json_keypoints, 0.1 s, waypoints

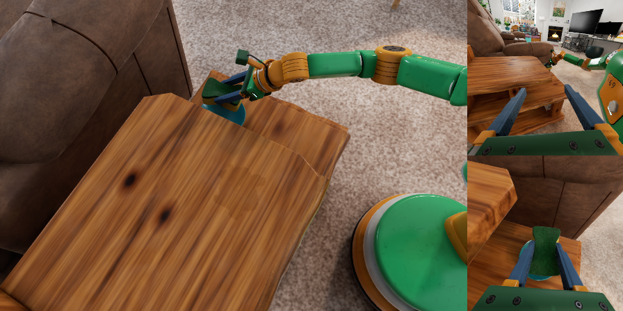R 475 -503 536, 60 -42 -68, -57 -82 1, 40. L 292 106 748, 31 -91 -27, -91 -37 18, 80. Camera 576 12 1316, -9 -40 -91, -95 30 -4
{"right": {"points": [403.2, -453.0, 617.6, 492.2, -478.3, 535.4, 457.8, -528.1, 535.8]}, "left": {"points": [254.5, 215.3, 780.0, 246.3, 87.5, 757.2, 337.5, 124.1, 738.7]}}

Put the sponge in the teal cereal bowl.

{"right": {"points": [410.3, -452.0, 572.3, 501.7, -479.1, 493.8, 468.9, -527.6, 494.3]}, "left": {"points": [254.4, 215.6, 779.7, 246.2, 87.8, 757.1, 337.4, 124.3, 738.7]}}
